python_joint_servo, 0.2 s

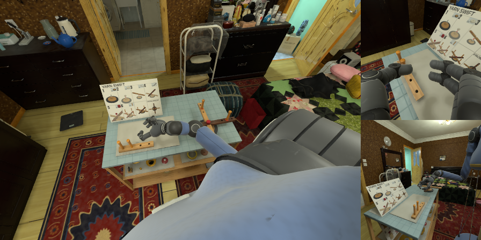R joints -10 25 -7 126 -38 -39 127, 654 -138 205, 72 46 -51, 54 -84 0, 36, tips 0 -30 159, 15 28 161, -15 29 160. Torso joints 873. Base. Head -34 52. Camera 114 -49 941, 50 -34 -79, -56 -83 0
arm.servo_j([-0.174, 0.429, -0.122, 2.192, -0.656, -0.680, 2.208])
arm.gripper.move(0.036)
arm.move_thumb(0.000, -0.030, 0.159)
arm.move_index(0.015, 0.028, 0.161)
arm.move_middle(-0.015, 0.029, 0.160)
torso.move(0.873)
base.move(0.000, 0.000, 0.000)
head.move(-0.599, 0.915)

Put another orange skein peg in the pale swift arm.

arm.servo_j([-0.161, 0.352, -0.197, 2.139, -0.595, -0.694, 2.088])
